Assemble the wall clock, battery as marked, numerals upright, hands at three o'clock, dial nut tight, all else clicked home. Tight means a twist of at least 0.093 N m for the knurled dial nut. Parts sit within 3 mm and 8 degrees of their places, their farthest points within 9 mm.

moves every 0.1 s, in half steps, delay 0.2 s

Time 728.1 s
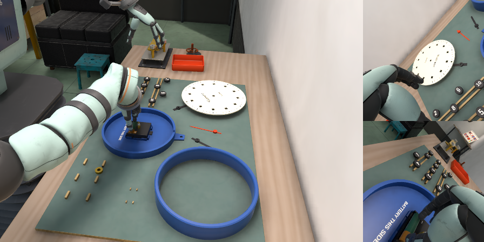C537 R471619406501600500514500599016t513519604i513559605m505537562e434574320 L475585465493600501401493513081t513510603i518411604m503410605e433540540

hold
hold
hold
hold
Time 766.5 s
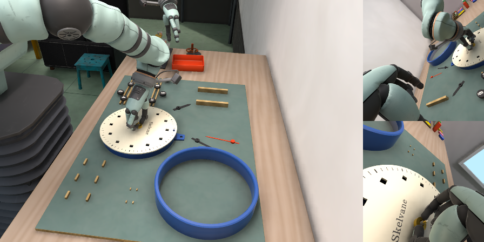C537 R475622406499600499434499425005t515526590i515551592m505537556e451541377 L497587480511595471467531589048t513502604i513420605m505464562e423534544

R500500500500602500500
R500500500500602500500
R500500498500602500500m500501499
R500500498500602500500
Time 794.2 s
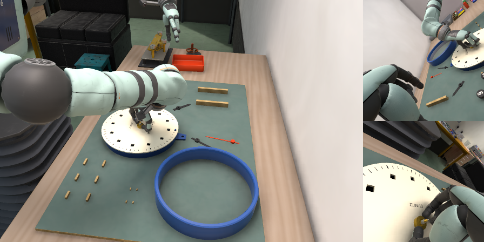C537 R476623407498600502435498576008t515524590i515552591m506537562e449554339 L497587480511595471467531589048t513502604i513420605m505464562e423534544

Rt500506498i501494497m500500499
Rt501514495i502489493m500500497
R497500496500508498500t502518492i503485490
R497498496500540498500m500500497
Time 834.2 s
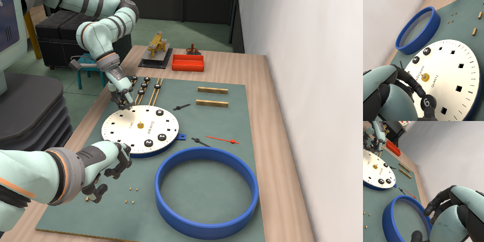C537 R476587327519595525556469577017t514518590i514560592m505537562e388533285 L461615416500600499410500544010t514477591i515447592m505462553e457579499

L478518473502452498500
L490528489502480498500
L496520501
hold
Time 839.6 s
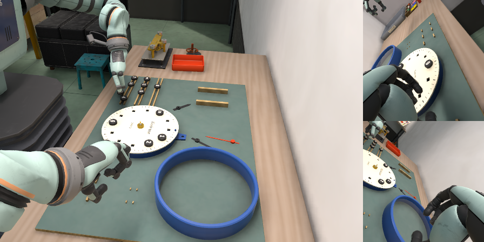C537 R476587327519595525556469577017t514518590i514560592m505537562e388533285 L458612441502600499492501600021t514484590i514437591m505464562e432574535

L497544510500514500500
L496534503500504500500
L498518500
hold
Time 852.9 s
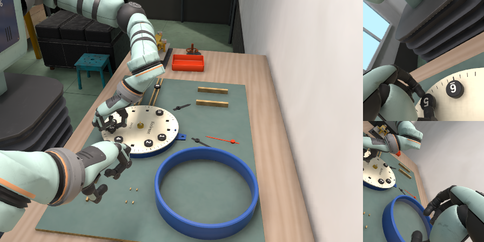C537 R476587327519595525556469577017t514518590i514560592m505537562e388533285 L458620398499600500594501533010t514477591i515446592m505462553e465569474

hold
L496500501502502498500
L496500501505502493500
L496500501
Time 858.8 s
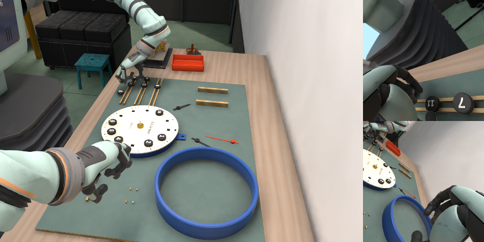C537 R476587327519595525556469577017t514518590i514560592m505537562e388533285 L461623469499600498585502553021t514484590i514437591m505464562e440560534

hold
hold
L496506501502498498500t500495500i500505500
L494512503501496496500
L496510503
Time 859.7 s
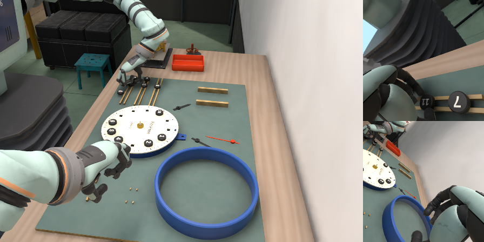C537 R476587327519595525556469577017t514518590i514560592m505537562e388533285 L461626469501600499584500554012t514479590i514444591m505464562e439562534

Lt500499499i500502499
Lt501496498i501505497m500500497
L498494502t501493497i502508496
L498476502
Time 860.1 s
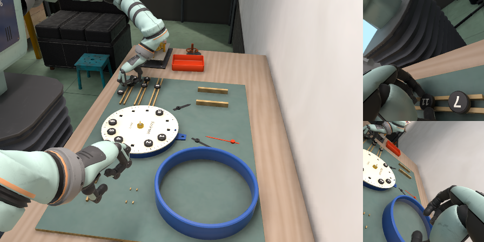C537 R476587327519595525556469577017t514518590i514560592m505537562e388533285 L461626469501600499584500554011t514478590i515446591m505464562e439562534

L500454498t501491497i502509496m500500497
L505438489i501510496
L513436474m500500497
L532458441m500500497
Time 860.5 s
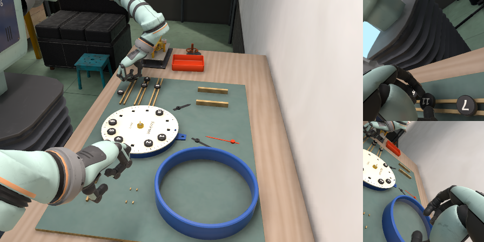C537 R476587327519595525556469577017t514518590i514560592m505537562e388533285 L462618468501600499584499554010t514477590i515446591m506463558e439557534

L551482414500502502500t501491496e571514426
L559494401m500500498e574518409
L559496397m500500498
L557498399
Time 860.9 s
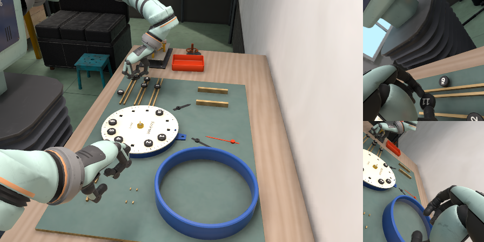C537 R476587327519595525556469577017t514518590i514560592m505537562e388533285 L472612451500600500585500553010t514477590i515446592m506463555e453559520

L557496399
L557496399498502498500i502511495m500499499
L557500401498502500500
L552510408
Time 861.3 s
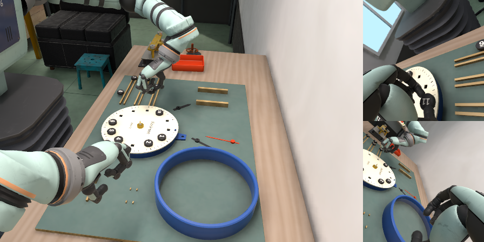C537 R476587327519595525556469577017t514518590i514560592m505537562e388533285 L485612429499600499585501553010t514477590i515446592m506463553e464561497

L544520423
L526530456
L506534487
L498522502
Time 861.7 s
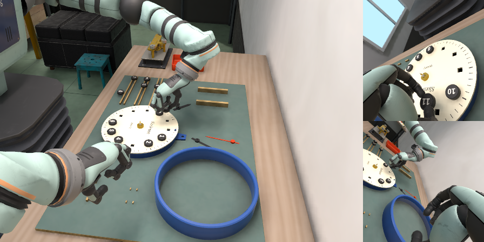C537 R476587327519595525556469577017t514518590i514560592m505537562e388533285 L495616413498600500585502552010t514477591i515446592m506462553e466563474

L499506504
hold
hold
L496500501508504499500
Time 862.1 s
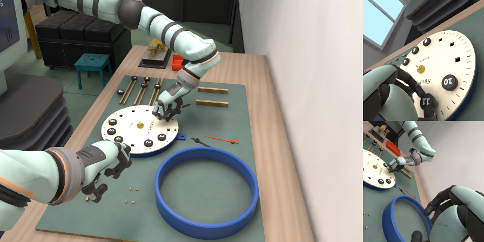C537 R476587327519595525556469577017t514518590i514560592m505537562e388533285 L495620413499600499585502552010t515477591i515446592m506462553e466565473

L496502499514504498500
L498500498510502497500
L496500503
L497502505
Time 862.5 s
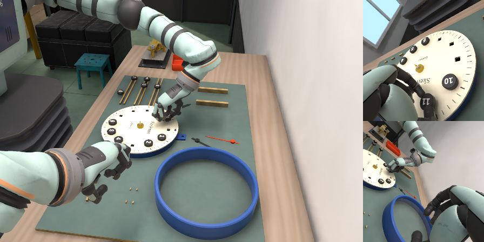C537 R476587327519595525556469577017t514518590i514560592m505537562e388533285 L495620412500600506586497551010t515477591i515446592m506462553e466564469

L498504502
L498504502
L496504503500498500500
hold
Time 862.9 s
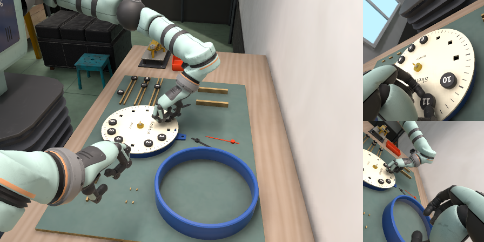C537 R476587327519595525556469577017t514518590i514560592m505537562e388533285 L495622412500600506586497550010t515477591i515446592m506462553e466564469

hold
L498502502t500488495i502513494
L498506502t501482491i504518489
L498512502500502500500t501479489i504520487
L498514502i505521486
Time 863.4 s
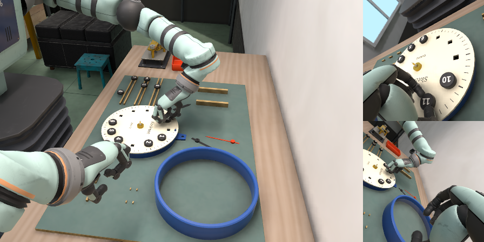C537 R476587327519595525556469577017t514518590i514560592m505537562e388533285 L495622412500600506586497551010t515477590i515446592m506462553e466565469

L496516503i505521487
Lt502478489
L496518503
hold
hold
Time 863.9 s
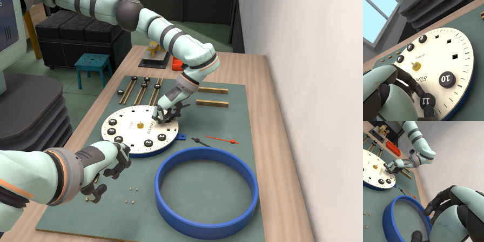C537 R476587327519595525556469577017t514518590i514560592m505537562e388533285 L495622412501600506586497550010t515477590i515446591m506462553e465565468

hold
L496508503t501488495i502512495
L496500503t500499500i500501500
L496498503t500501500i500499500
L496496503t500502500i500498500
Lt500503500i500498500
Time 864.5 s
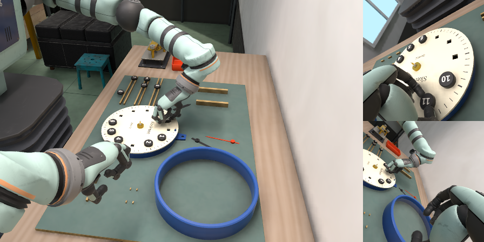C537 R476587327519595525556469577017t514518590i514560592m505537562e388533285 L495622412500600506586497550010t515477590i515446591m506462553e466565469

L496494503t499503500i499497500
Lt498507500i499493500m500501503
Lm500501506
L499496504t499503500m500501507
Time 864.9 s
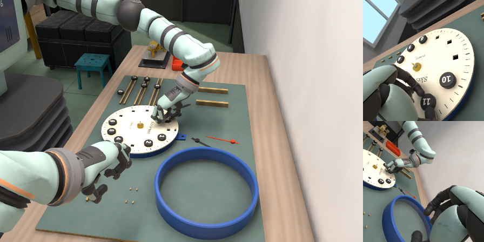C537 R476587327519595525556469577017t514518590i514560592m505537562e388533285 L494622412500600506586497550015t515480590i514443592m506462553e466565469

L499492504
L496476503m500500504
L497462505
L493452521500498500500
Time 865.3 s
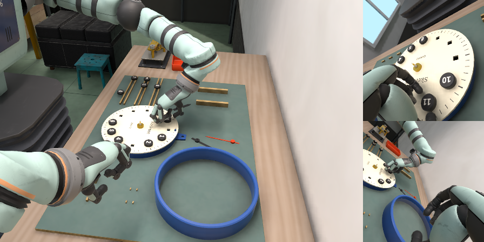C537 R476587327519595525556469577017t514518590i514560592m505537562e388533285 L495621412500600506586497550021t513485591i514438592m506464560e466564470

L490452542498494500500
L486470573496492501500m500500501
L481488599496490501500
L479496612496488503500
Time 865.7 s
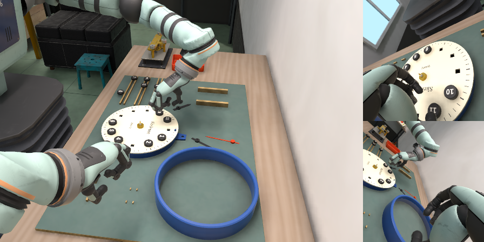C537 R476587327519595525556469577017t514518590i514560592m505537562e388533285 L493611418501600505585497553021t513484591i514438592m506464562e467560484

L477498612494488503500e468496607
L477500612494490503500
L479500610496490501500
L480504608496488501500
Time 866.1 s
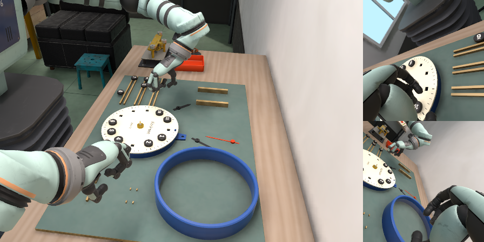C537 R476587327519595525556469577017t514518590i514560592m505537562e388533285 L489611442500600502580499560021t513484591i514438592m506464563e459559509

L481512597496490501500
L487530566498494502500
L493544535
L498546514
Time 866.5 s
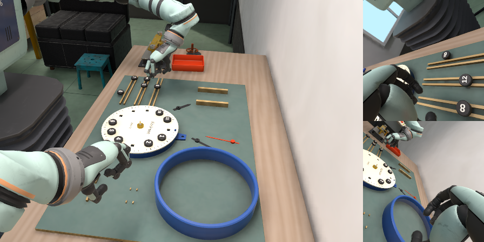C537 R476587327519595525556469577017t514518590i514560592m505537562e388533285 L485613464501600498575501566021t513484591i514438592m506464563e449560524

L498536502
L498520500
hold
hold
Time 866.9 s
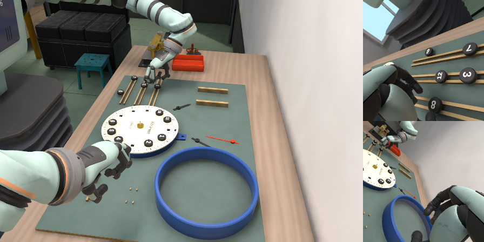C537 R476587327519595525556469577017t514518590i514560592m505537562e388533285 L485622466499600498575502566021t513484591i514438592m506464563e448564524

hold
L498506498502494498500t500497500i500503500
L497514496502490498500t501495500i501505500
L498514498
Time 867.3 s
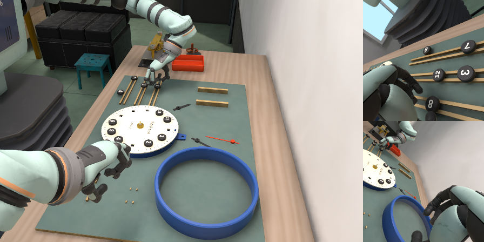C537 R476587327519595525556469577017t514518590i514560592m505537562e388533285 L485623466500600499574501567021t513484591i514438592m506464563e448564524

L498508500t501496500i501505500
L498502500i500505500
Lt500498500i500505500
Lt500498500i500505500
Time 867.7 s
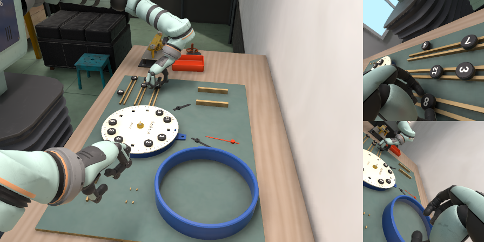C537 R476587327519595525556469577017t514518590i514560592m505537562e388533285 L485626466500600499572500570013t514479591i515443592m506464563e448566524

Lt499501499i500501499
Lt500497498i501504497m500500498
L498494502t501492497i502508496m500500497
L498476502t501491497i502508496
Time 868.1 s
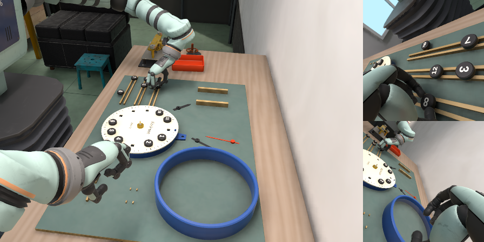C537 R476587327519595525556469577017t514518590i514560592m505537562e388533285 L485626466501600499572500570012t514479590i515446592m506464563e448566524

L495456497t501491497i502510496m500500497
L489446475t501490497m500500497
L479446450
L469466421500502502500m500500497
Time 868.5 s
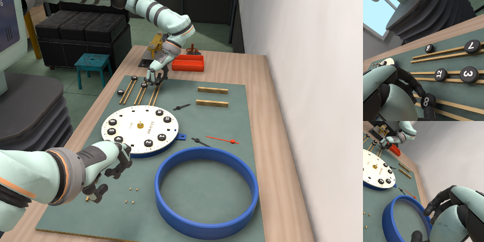C537 R476587327519595525556469577017t514518590i514560592m505537562e388533285 L484620465501600499572500570010t515477590i516447591m506464559e448562525

L462488400
L461496392498502502500e535514447
L459498391498504500500t501490495m500500498
L459500395
